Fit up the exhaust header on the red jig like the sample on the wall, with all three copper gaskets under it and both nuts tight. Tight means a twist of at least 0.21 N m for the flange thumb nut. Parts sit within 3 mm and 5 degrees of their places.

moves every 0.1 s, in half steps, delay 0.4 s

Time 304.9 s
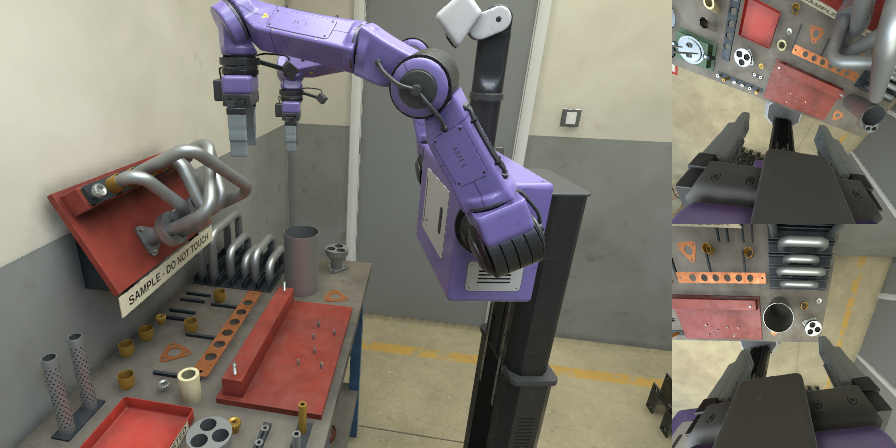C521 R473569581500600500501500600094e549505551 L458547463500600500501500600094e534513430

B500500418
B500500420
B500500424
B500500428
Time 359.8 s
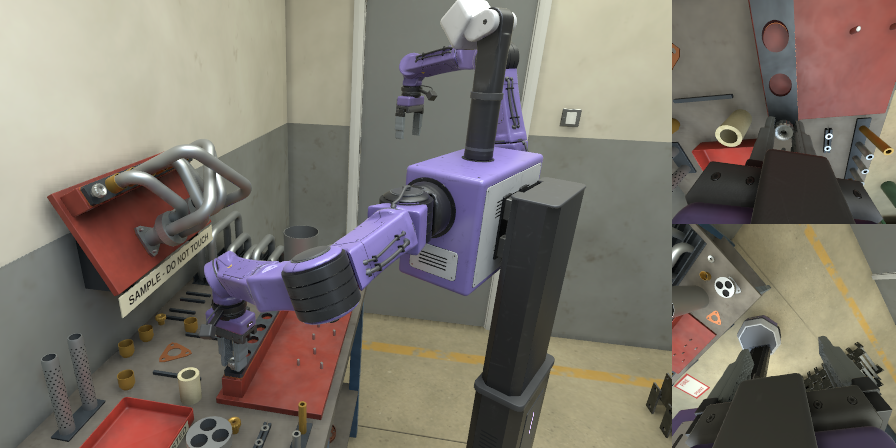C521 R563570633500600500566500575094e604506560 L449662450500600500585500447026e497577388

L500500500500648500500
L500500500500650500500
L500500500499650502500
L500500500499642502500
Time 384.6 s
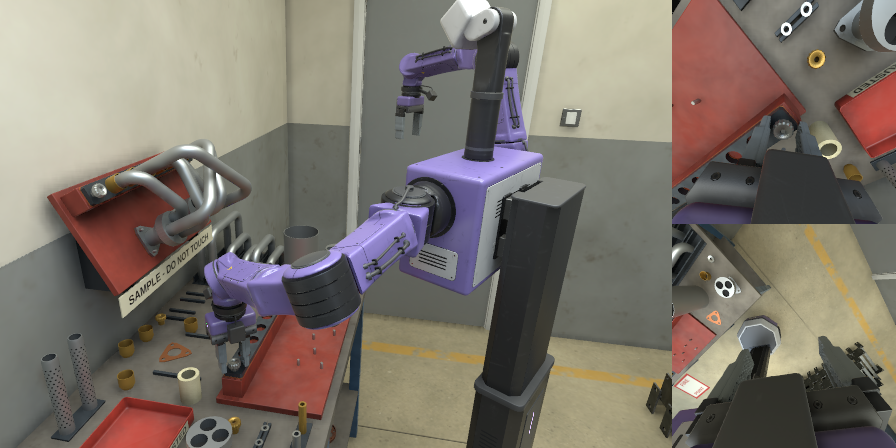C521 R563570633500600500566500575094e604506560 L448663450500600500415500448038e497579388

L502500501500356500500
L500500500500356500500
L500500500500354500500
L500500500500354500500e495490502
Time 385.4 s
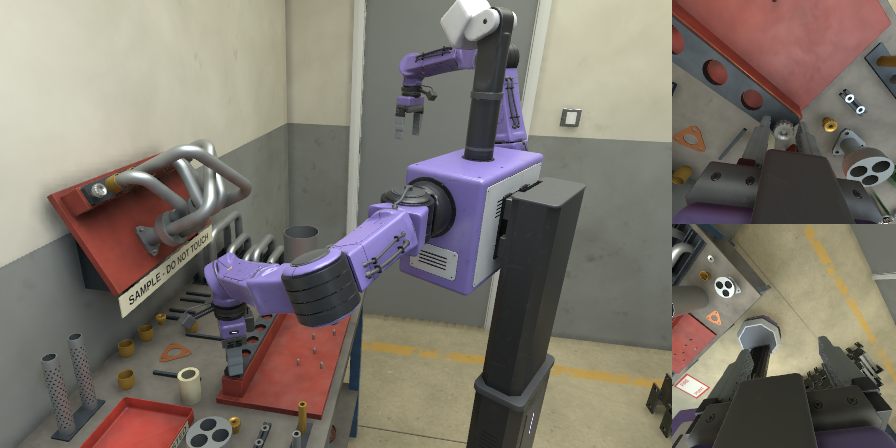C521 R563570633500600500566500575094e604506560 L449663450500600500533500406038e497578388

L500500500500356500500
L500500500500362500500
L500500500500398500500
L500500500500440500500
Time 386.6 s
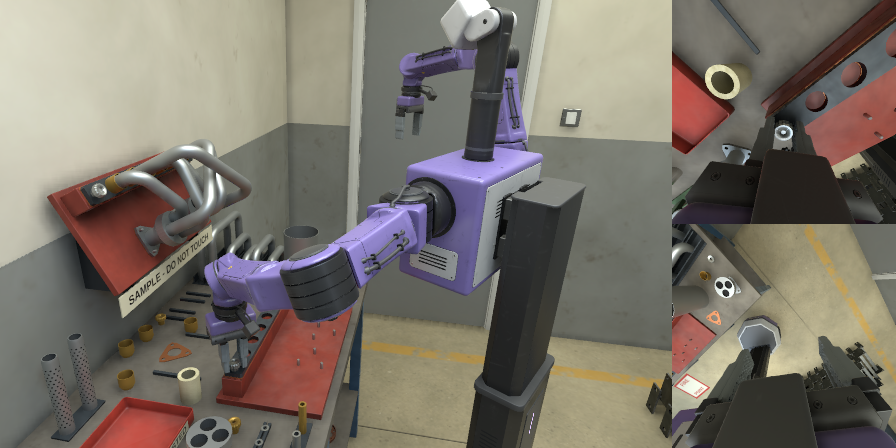C521 R563570633500600500566500575094e604506560 L449663450500600500588500548027e496577388

L500500500500544500500
L500500500500550500500
L500500500500554500500
L500500500500554500500
L500500500500556500500
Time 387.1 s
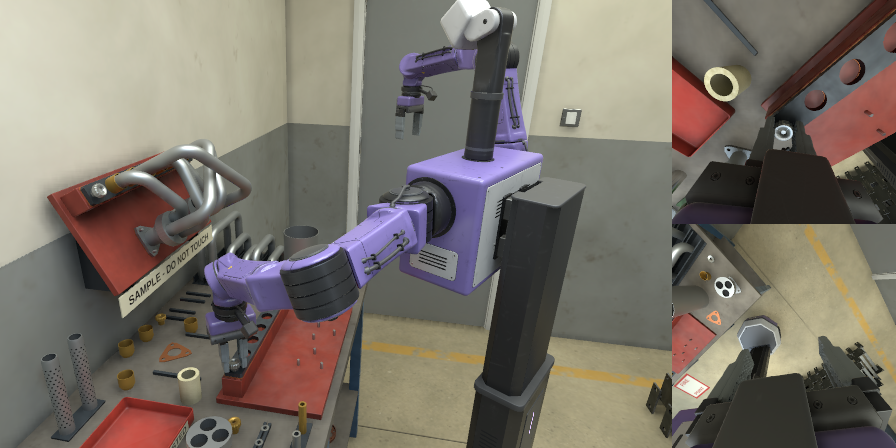C521 R563570633500600500566500575094e604506560 L449663450500600500590500544027e496577388

L500500500500556500500
L500500500500556500500
L500500500500554500500
L500500500500554500500
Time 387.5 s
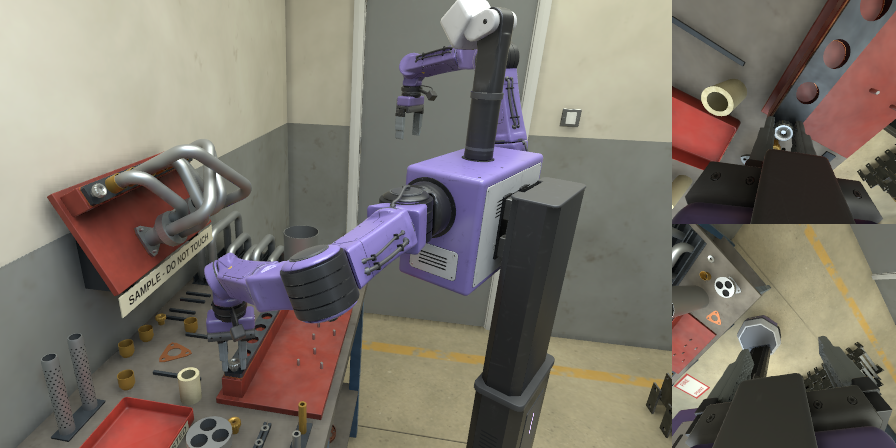C521 R563570633500600500566500575094e604506560 L449663450500600500598500519027e496577388

L500500500500554500500
L500500500500556500500
L500500500500556500500
L500500500500556500500
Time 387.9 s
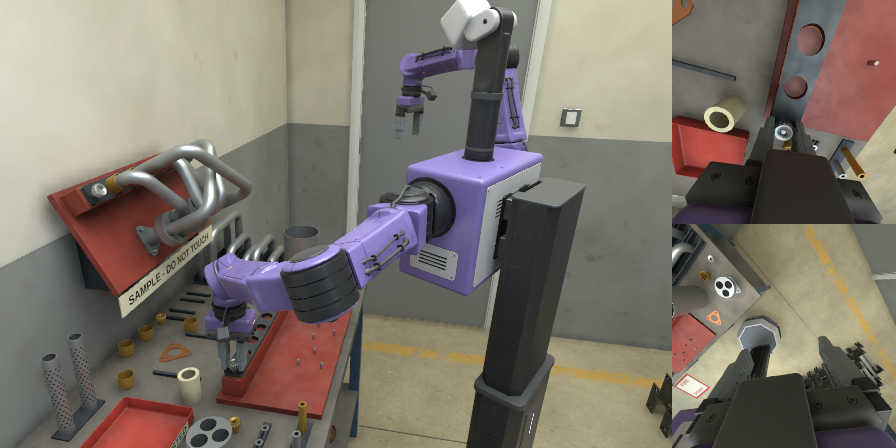C521 R563570633500600500566500575094e604506560 L449663450500600500599500485027e496577388

L500500500500556500500
L500500500500556500500
L500500500500556500500
L500500500500556500500
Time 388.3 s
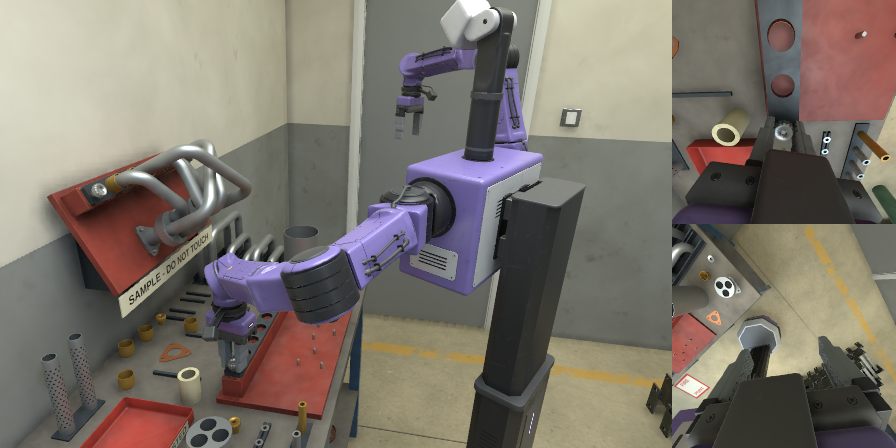C521 R563570633500600500566500575094e604506560 L449663450500600500590500457027e496578388

L500500500500556500500
L500500500500546500500
L500500500500488500500
hold
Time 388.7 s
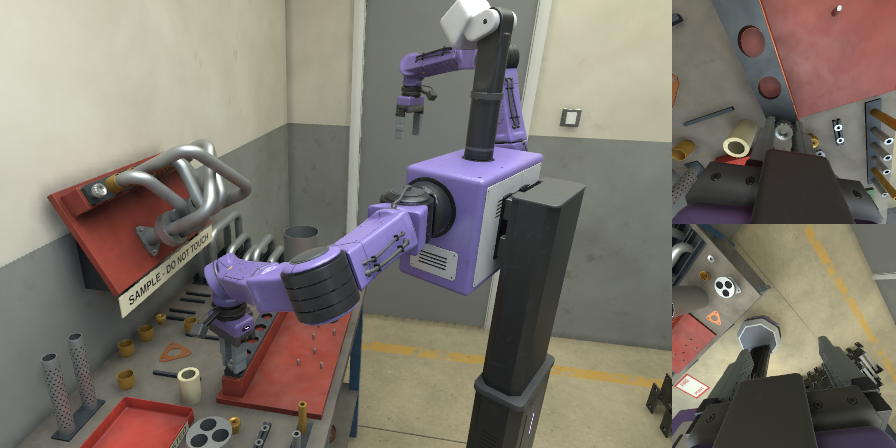C521 R563570633500600500566500575094e604506560 L449663450500600500574500433026e496578388

hold
hold
hold
L500500500500514500500
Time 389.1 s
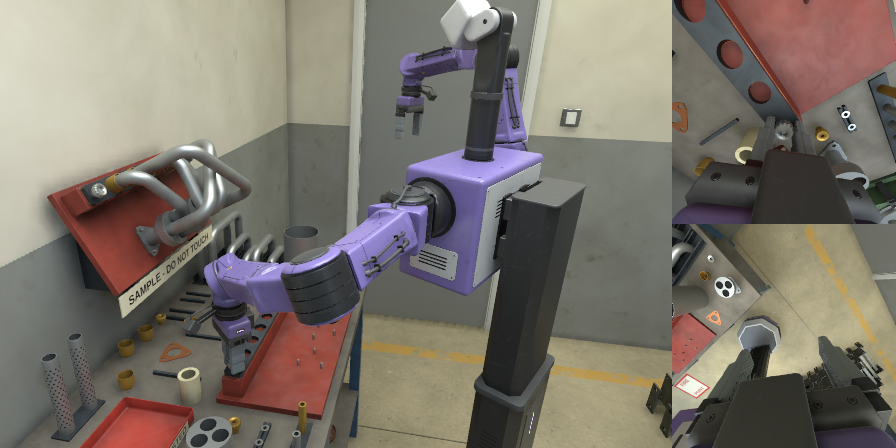C521 R563570633500600500566500575094e604506560 L449663450500600500558500419026e496578388

L500500500500530500500
L500500500500532500500
hold
hold
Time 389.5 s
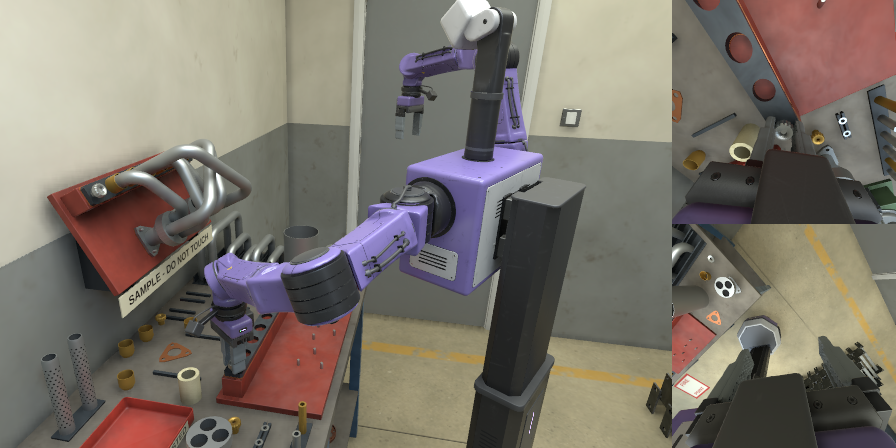C521 R563570633500600500566500575094e604506560 L449663450500600500567500425026e496578388

hold
hold
hold
L500500500500504500514
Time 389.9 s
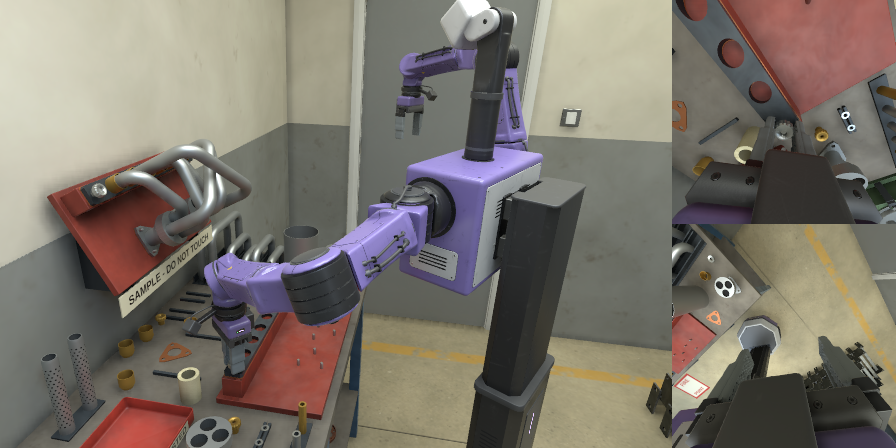C521 R563570633500600500566500575094e604506560 L449663450500600500558500419026e496578388

L500500500500504500511
hold
hold
hold
hold
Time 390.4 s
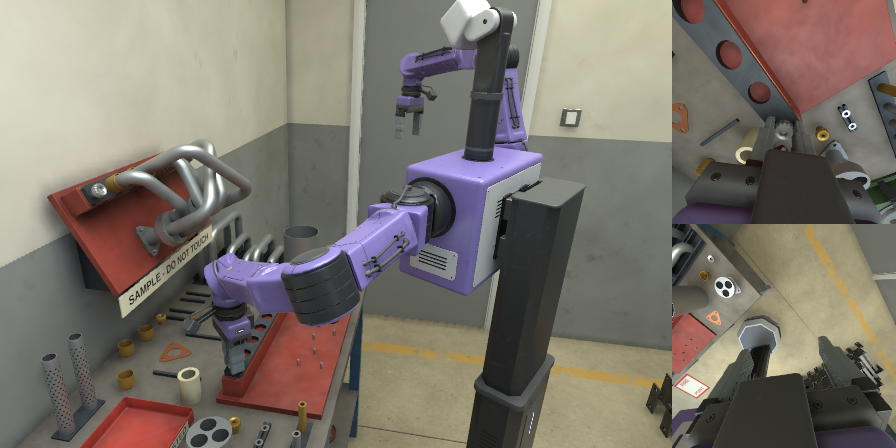C521 R563570633500600500566500575094e604506560 L449663450500600500556500417026e496578388

L500478500
L500456500500498500500
L496430500504490502500
L489420499507480504520
L474426497513470505500
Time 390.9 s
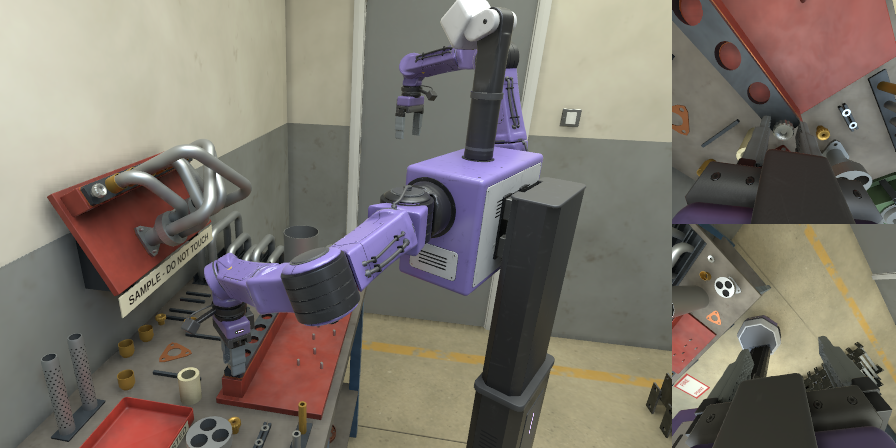C521 R563570633500600500566500575094e604506560 L449663450500600500555500416037e496578388

L459442496517462507500
L444466494519456506500
L435484494521454507500
L430498494524452506500
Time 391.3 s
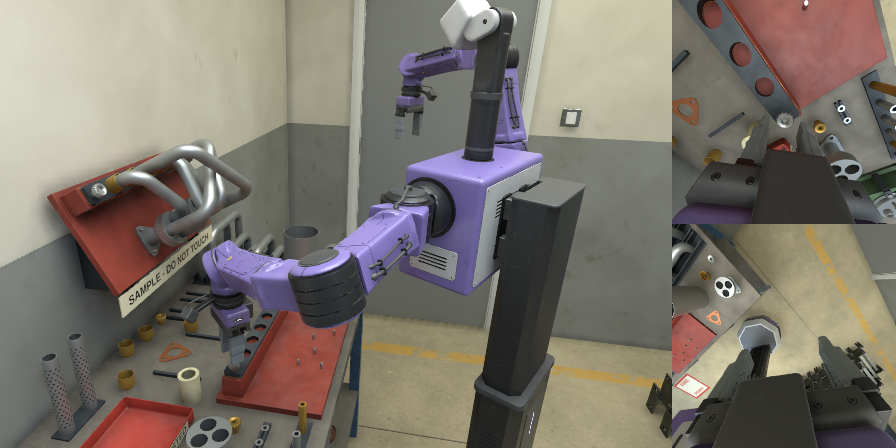C521 R563570633500600500566500575094e604506560 L448655450499600502558502419055e500578386

L429504493525452505500
L430508491525454505500
L430510491526454503500
L429512493524454502500
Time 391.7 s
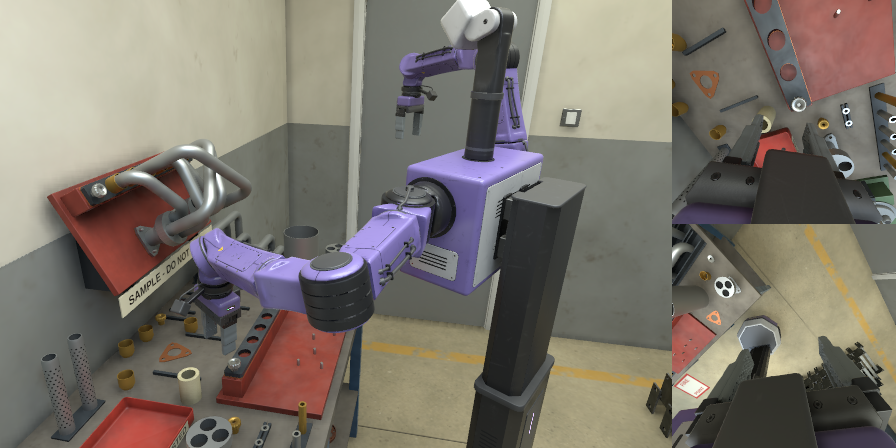C521 R563570633500600500566500575094e604506560 L441647449494599510574511434057e502578385

L429512493525454500500
L429512493526454498500
L427512492526454498500
L428512490524454497500
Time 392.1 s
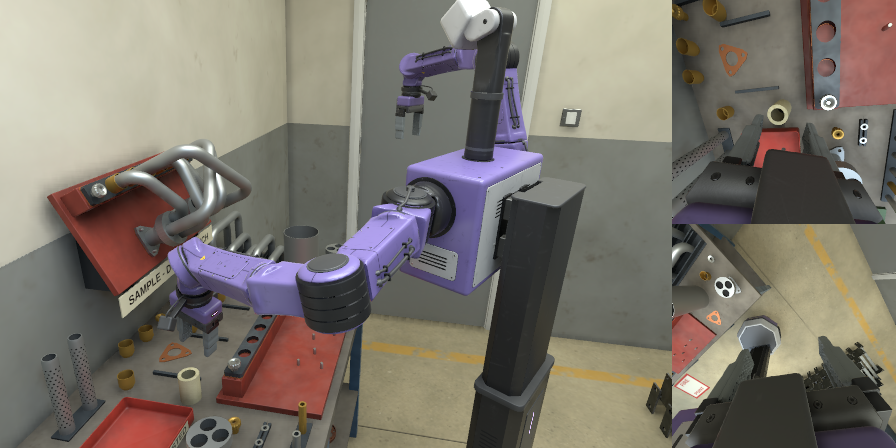C521 R563570633500600500566500575094e604506560 L430648448489597522588520457057e501579386

L428512490525454496500
L425512491524454493500
L425514491524454493500
L425518495523454492500
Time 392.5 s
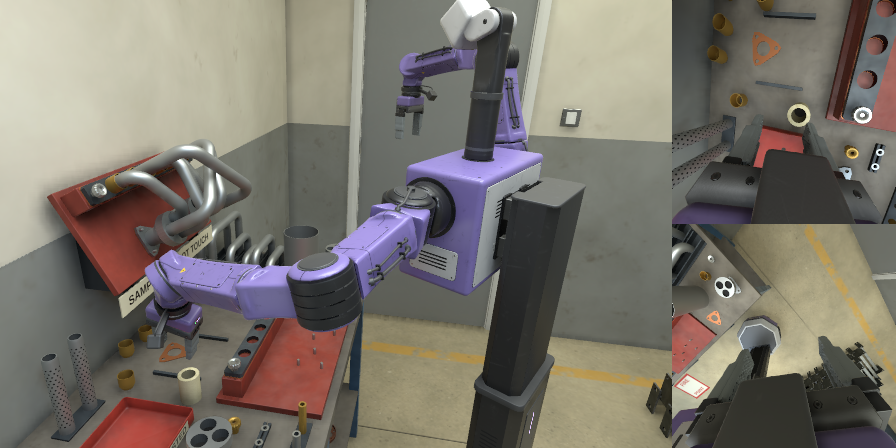C521 R563570633500600500566500575094e604506560 L418650447483593531596523483057e497580388

L429524500524454490500
L434534507524454490500
L441542516525454488500
L447552526525456488500
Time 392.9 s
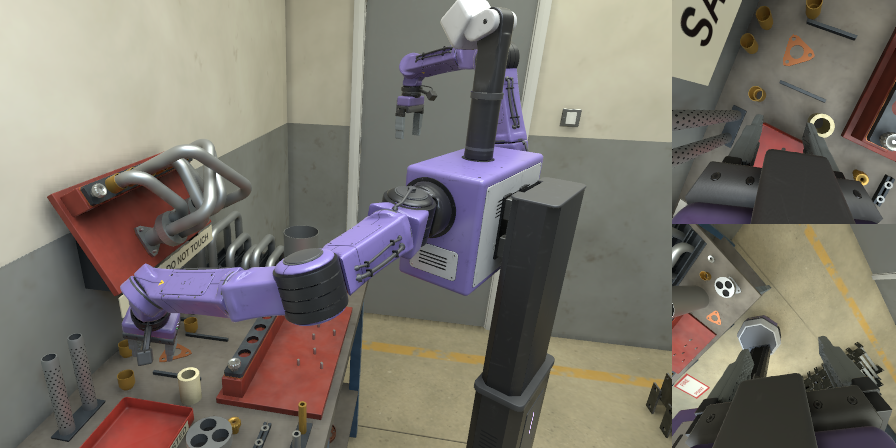C521 R563570633500600500566500575094e604506560 L407652446478590538597520510057e492579391

L453560531525458488500
L457568536518468492500
L465568535512478495500
L476552528
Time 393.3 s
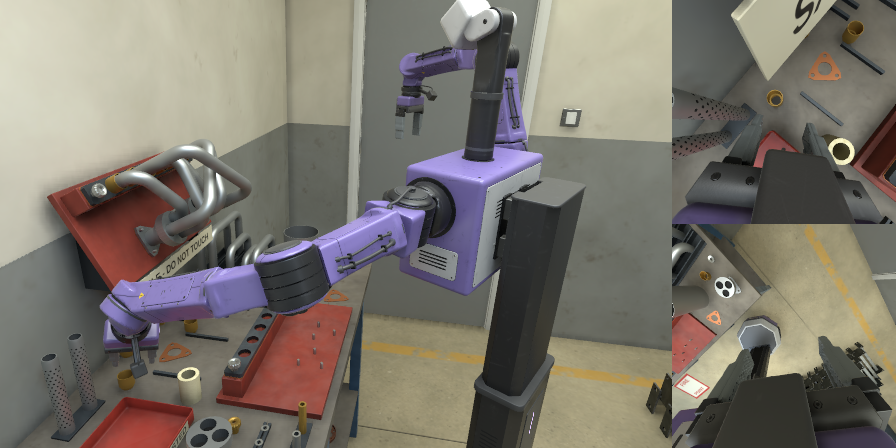C521 R563570633500600500566500575094e604506560 L396657447473586544593511536057e485579397

hold
L498514508
hold
hold
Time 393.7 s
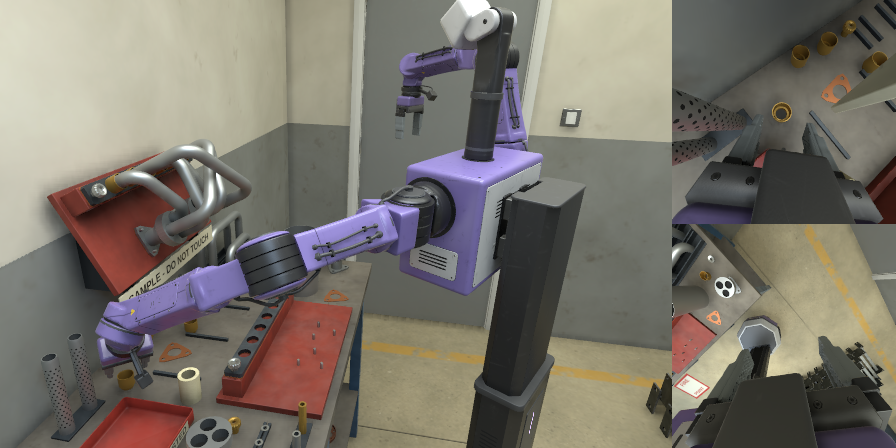C521 R563570633500600500566500575094e604506560 L389667452469582548584501554057e476579407

hold
hold
L493516508
L488532514
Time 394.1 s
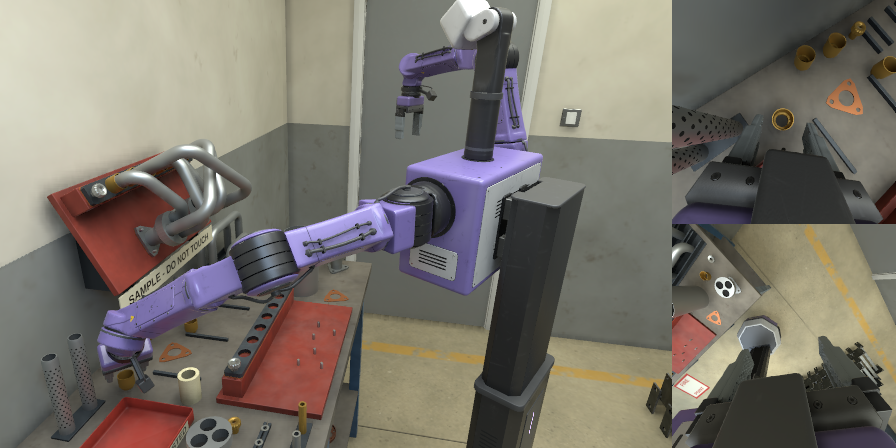C521 R563570633500600500566500575094e604506560 L387670454468582548583500555057e474580410

L484546521
L481548522
L486534517
L492520510
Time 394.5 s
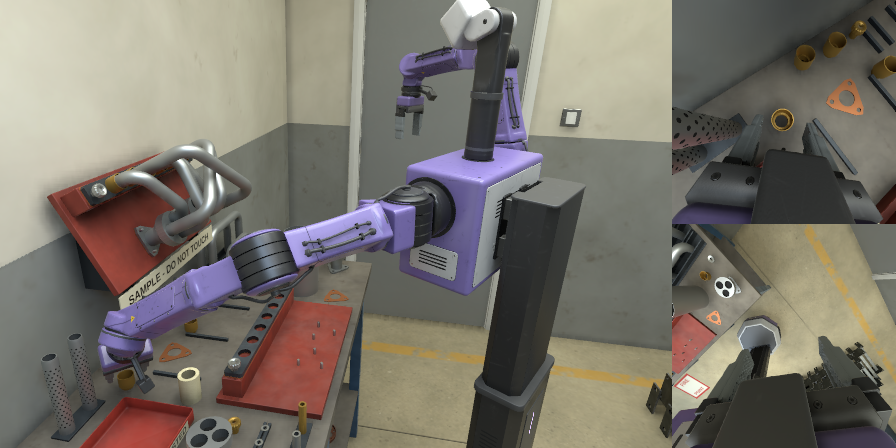C521 R563570633500600500566500575094e604506560 L387672454468582548583500555057e474581411

hold
hold
hold
L500500500500500500460
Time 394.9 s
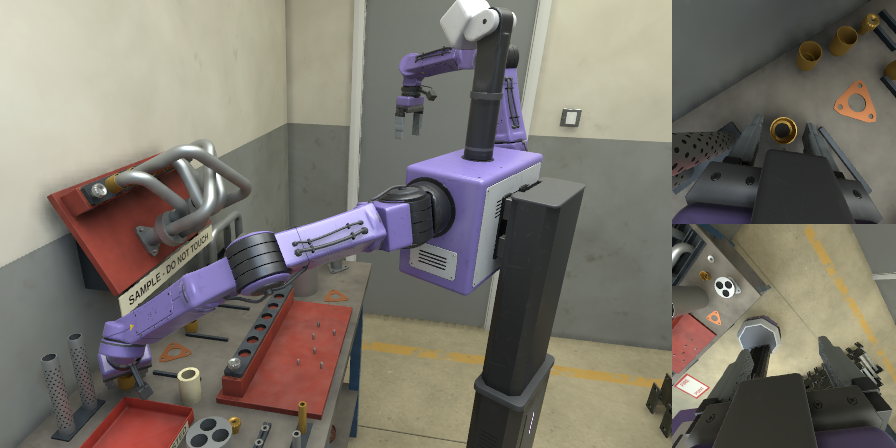C521 R563570633500600500566500575094e604506560 L385678457468582548583500555057e470585418

L499500502500500500460
L500500500500500500460
L500500500500500500490
L500500500500500500490
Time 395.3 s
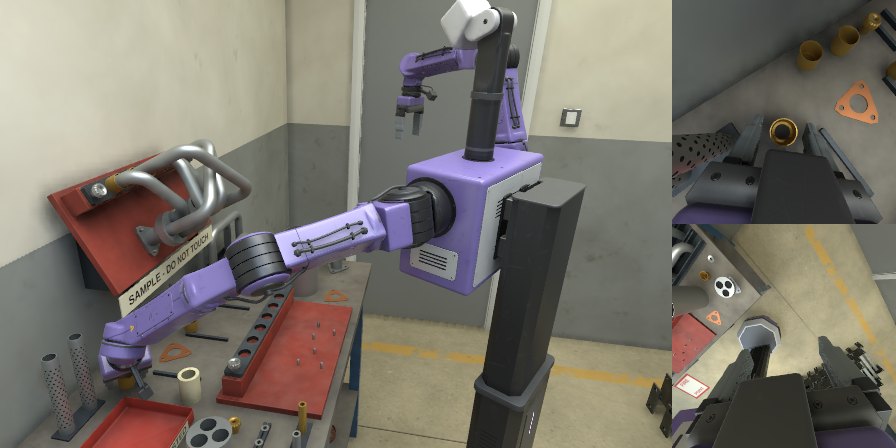C521 R563570633500600500566500575094e604506560 L384679458468582548583501555057e470586419

L500500500500500500490
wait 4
L500488500
L502476501
L514466503
L530464507500502500500
L563460514500506500500
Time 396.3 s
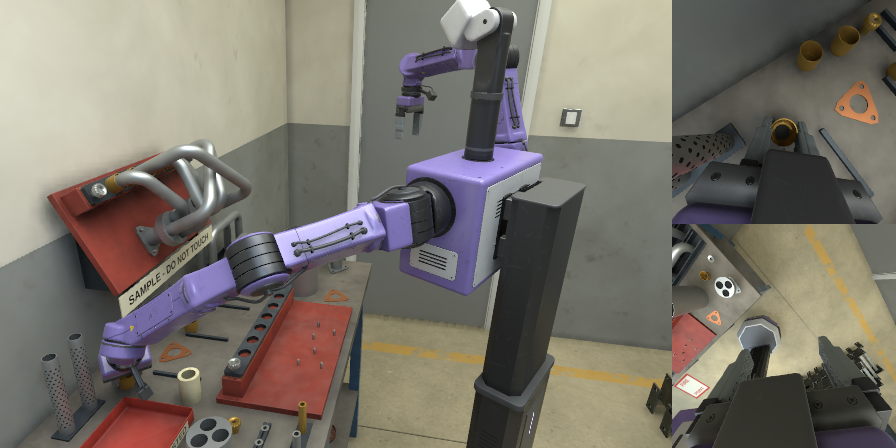C521 R563570633500600500566500575094e604506560 L384679458468582548583500555034e470586419

L591456521501512498500
L617454528503516499500
L630454533503520499500
L637456532503522499500e590512408
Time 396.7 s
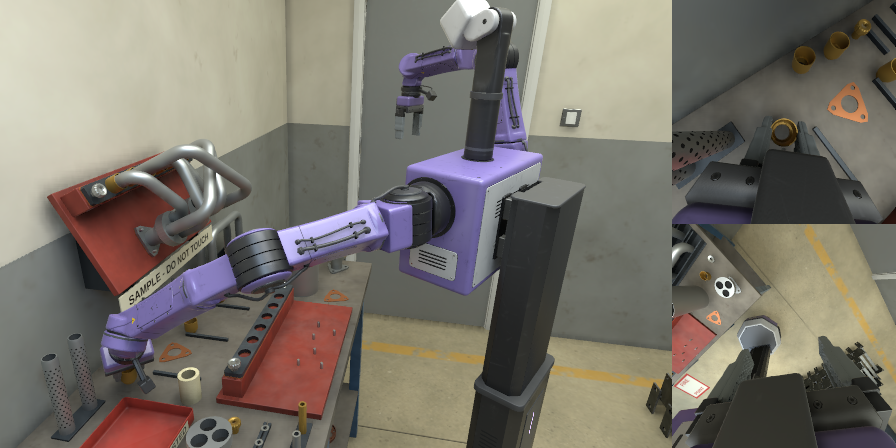C521 R563570633500600500566500575094e604506560 L387674458468582547583501555034e471582415

L638456531503522499500e593512419
L639456522502520501500e595506427
L637456516500520500500e595504436
L637458512499520502500
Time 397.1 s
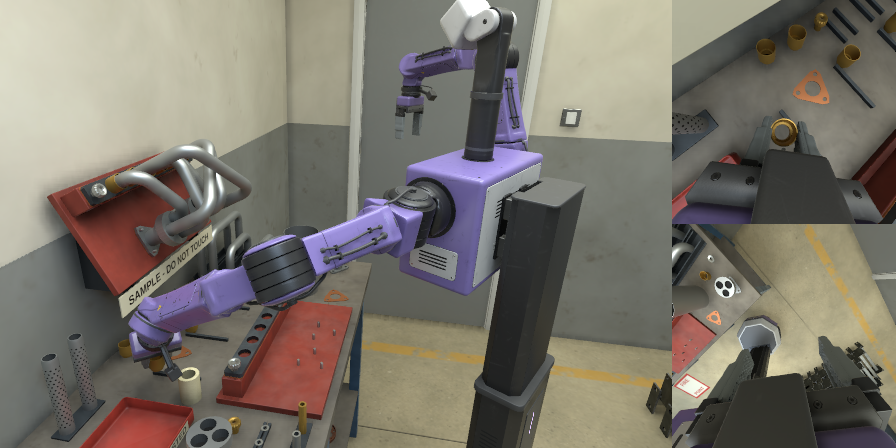C521 R563570633500600500566500575094e604506560 L404668462472582550588500548034e481579401

L634464510497518501500
L612476507
L586488506
L554498502
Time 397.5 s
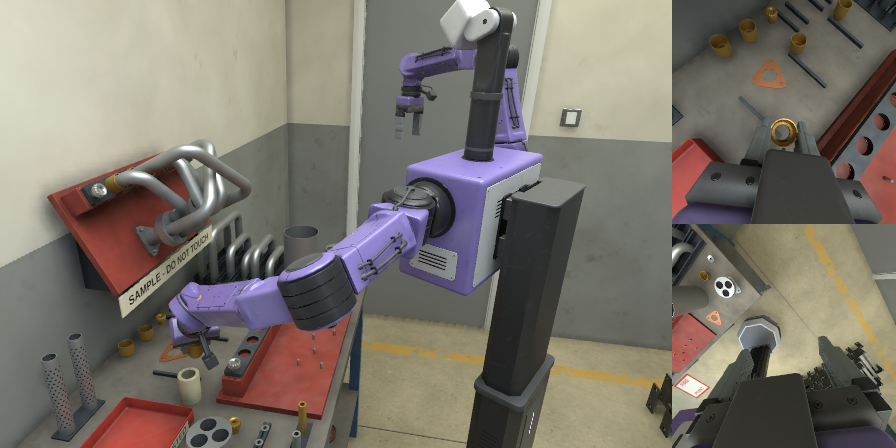C521 R563570633500600500566500575094e604506560 L426661465477581554592500539034e495581389

hold
hold
hold
hold
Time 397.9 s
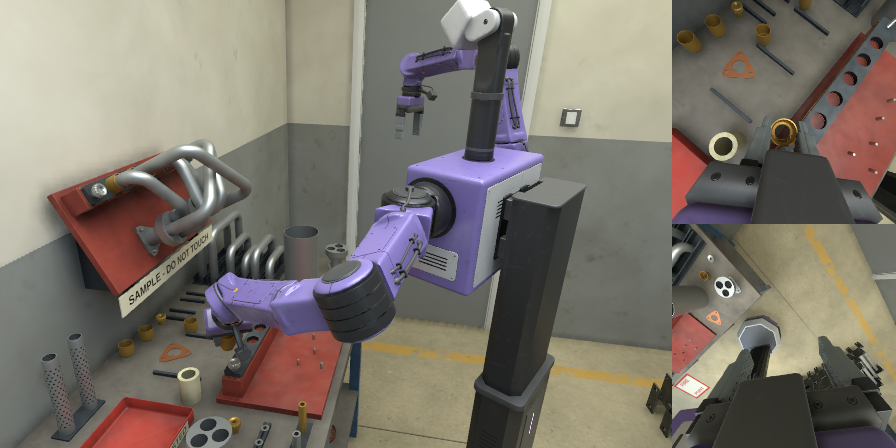C521 R563570633500600500566500575094e604506560 L443657467480582554594501533034e508580383

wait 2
L503500499
L507502499
L510502499
L513502498
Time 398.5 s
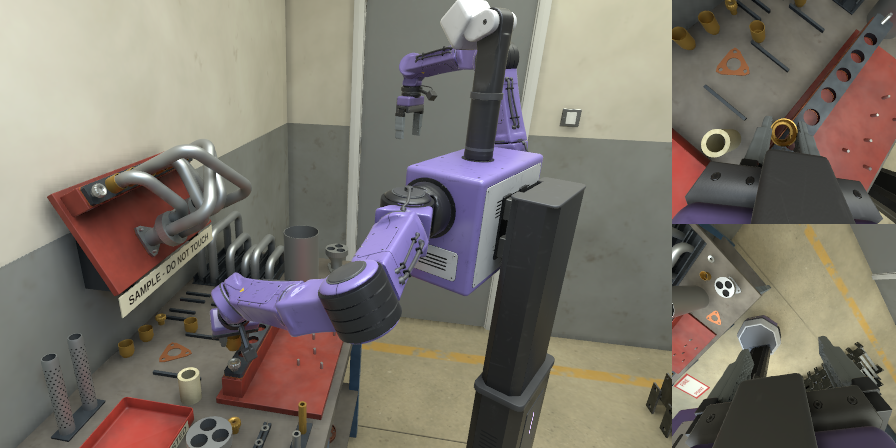C521 R563570633500600500566500575094e604506560 L445657467481582554595501533034e510580382

L514502499
L514502499
L514504499
L514504496
L514504496
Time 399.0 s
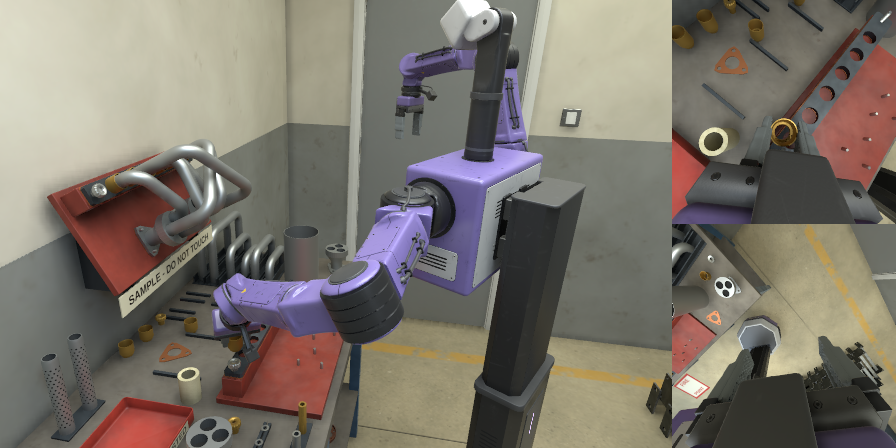C521 R563570633500600500566500575094e604506560 L446658466480582554595501533034e511580381

L515502497
L514504499
L513506498
L510508499
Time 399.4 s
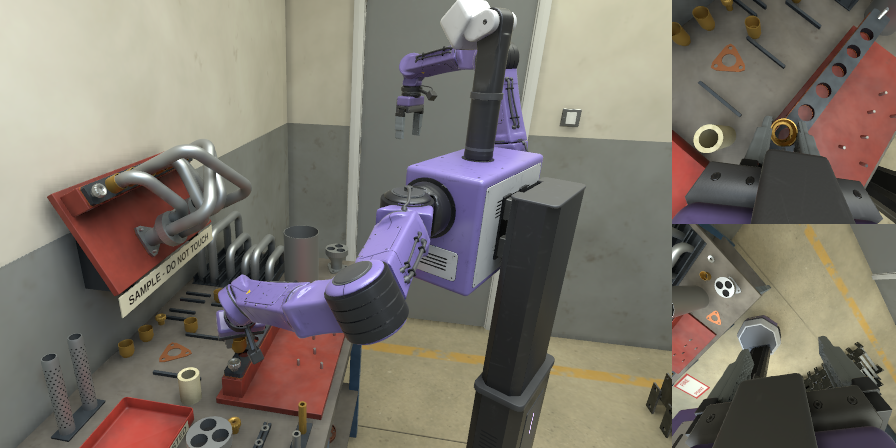C521 R563570633500600500566500575094e604506560 L448658466480582554595501533034e512580381

L505510498
L503512499498500499500
L500514500
L500514500
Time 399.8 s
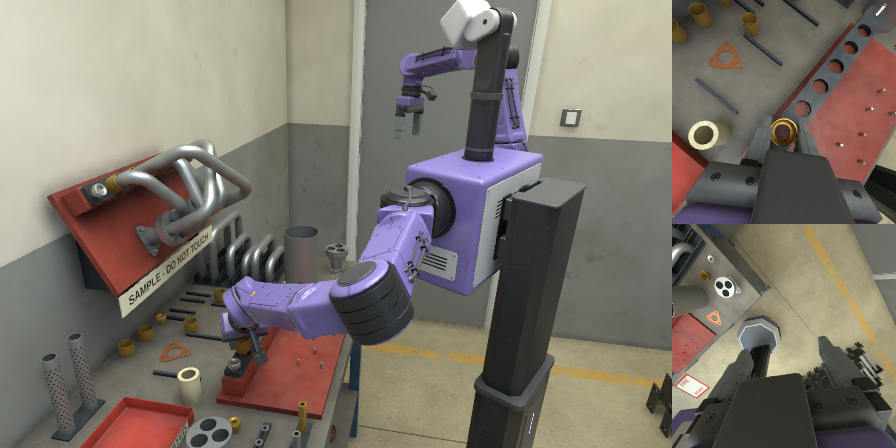C521 R563570633500600500566500575094e604506560 L450659466480582554595501533034e514579380

L500514500
L500512500
hold
L500500500
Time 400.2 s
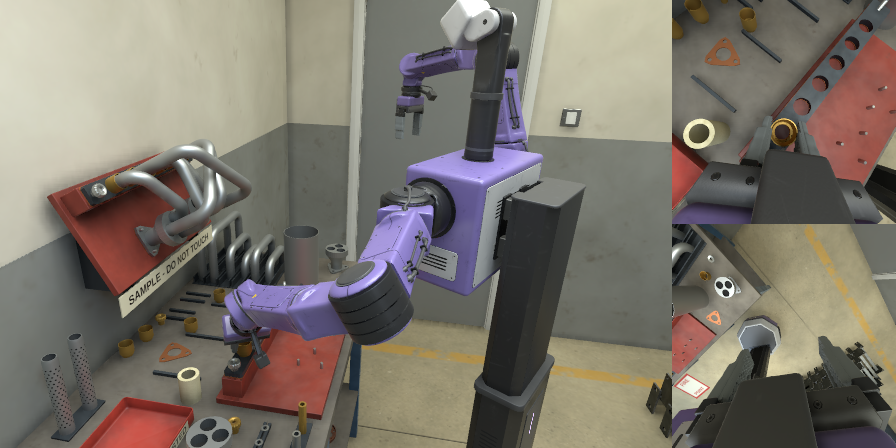C521 R563570633500600500566500575094e604506560 L451661466481582554595501533034e513579381

hold
hold
hold
hold
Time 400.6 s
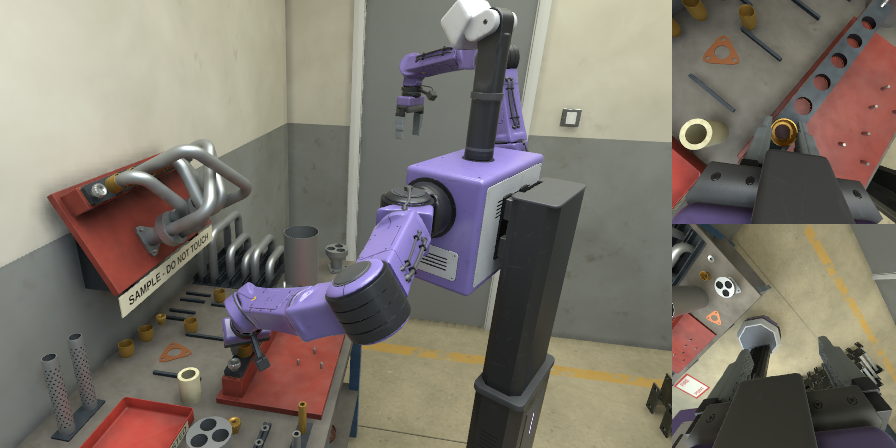C521 R563570633500600500566500575094e604506560 L451662466481582554595501533034e512580381

hold
L500500500500500500515
L500500500500500500509
hold
hold
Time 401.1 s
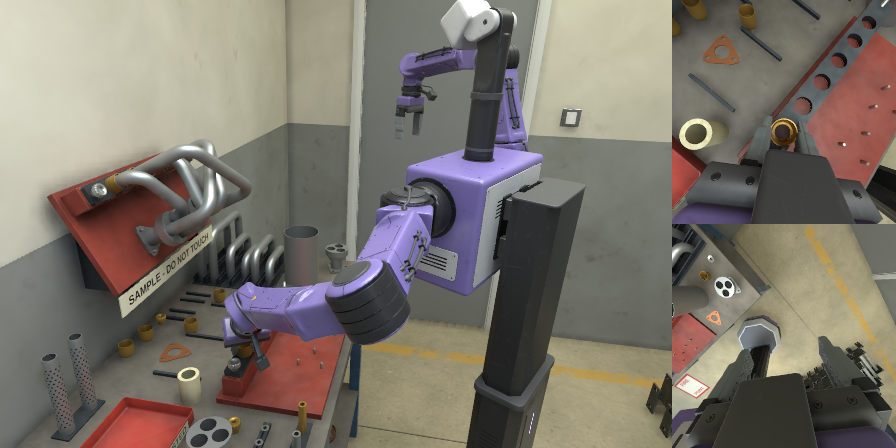C521 R563570633500600500566500575094e604506560 L451662466481582553595501533034e512579381

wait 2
L501476498
L501454498
L499446502
L492454507
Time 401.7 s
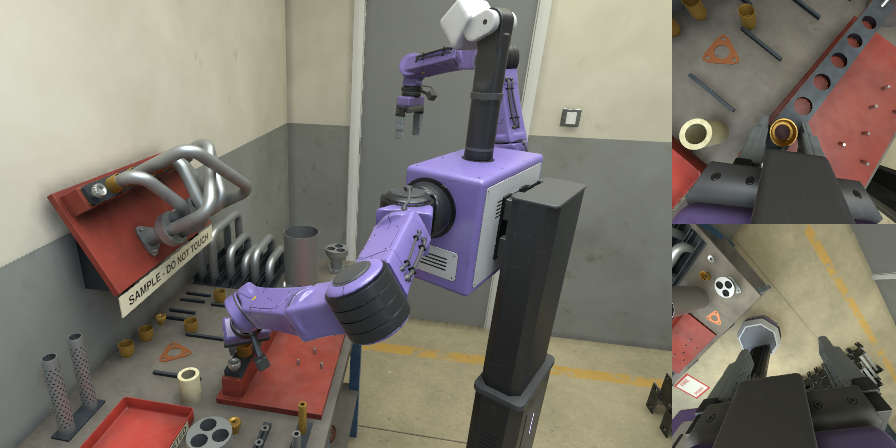C521 R563570633500600500566500575094e604506560 L451662466481582553595501533043e512579381

L469466524500492500500
L440476542500484500515
L414488560500472500500
L397498571502464501500
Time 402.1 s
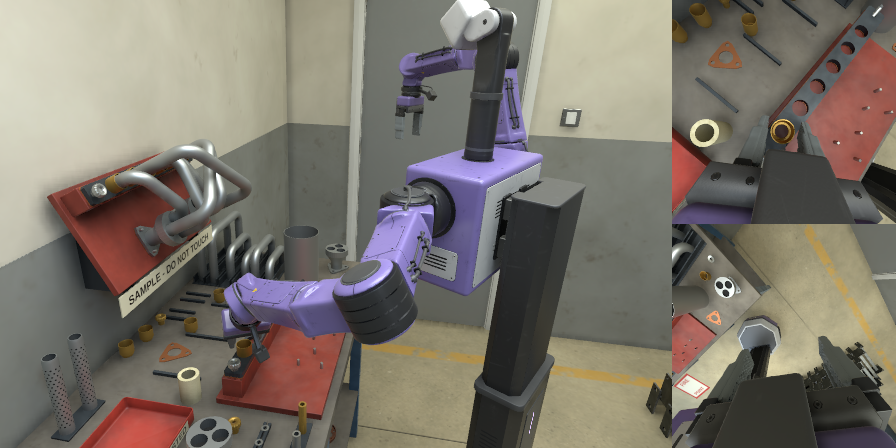C521 R563570633500600500566500575094e604506560 L451656465481582553594501533043e515579380

L389508573502458501500
L384518573503456504500
L385530567504456505500
L387540561507456508500
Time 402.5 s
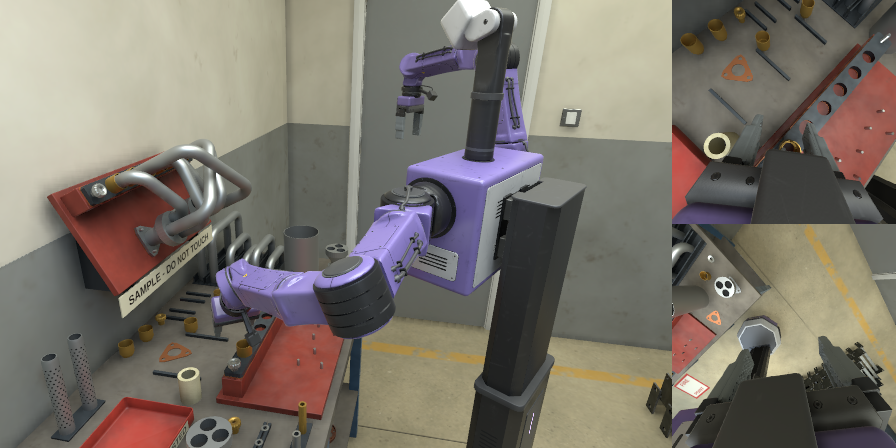C521 R563570633500600500566500575094e604506560 L442653472476583551591501541058e508579382

L389550553508456511500
L393554546508458514500
L394556542512460516500
L394552540514460517500
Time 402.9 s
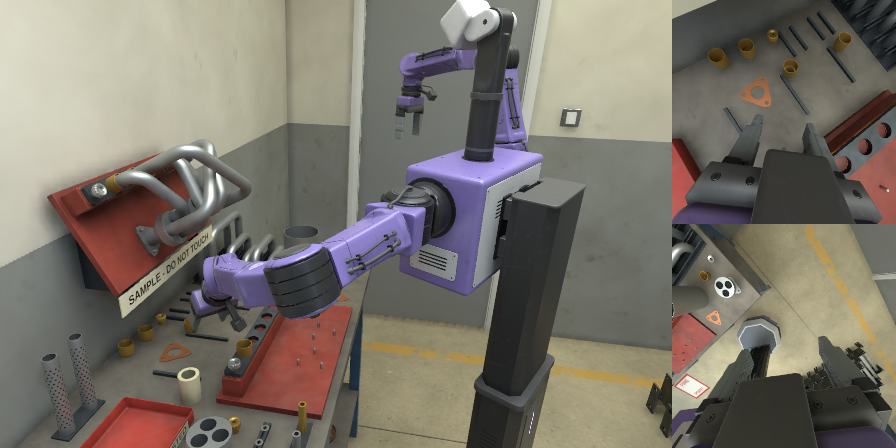C521 R563570633500600500566500575094e604506560 L424656483464582545579501561058e490579393

L392544539515462518500
L392534539515462518500
L395526538512470516500
L407522536509476512500
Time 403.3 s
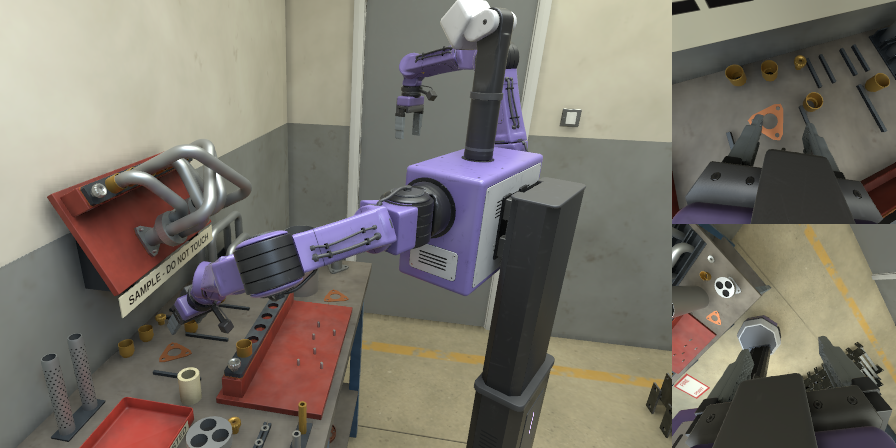C521 R563570633500600500566500575094e604506560 L407664490449577539563502577058e476579407

L436514524507486508500
L465508513
hold
L496500500
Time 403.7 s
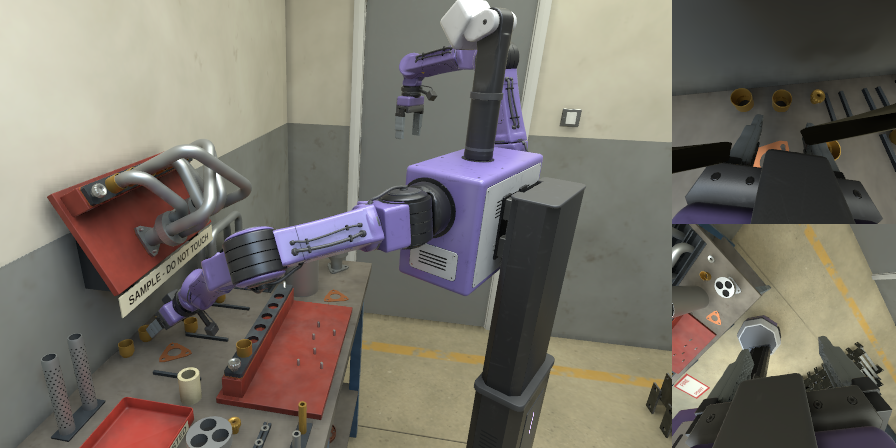C521 R563570633500600500566500575094e604506560 L390670496436569534548501588058e468584421

hold
hold
hold
L485514503
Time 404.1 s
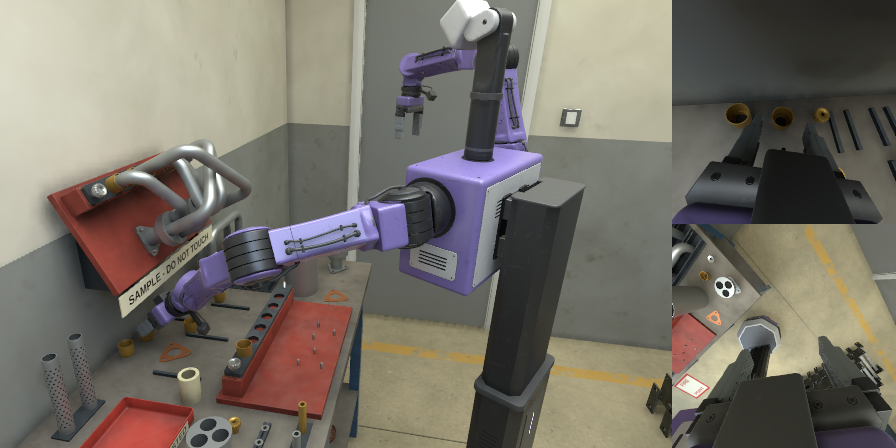C521 R563570633500600500566500575094e604506560 L384671499433567533544500590058e466587429

L470526509498500499500
L460536514
L458538518
L470528513
L483516506
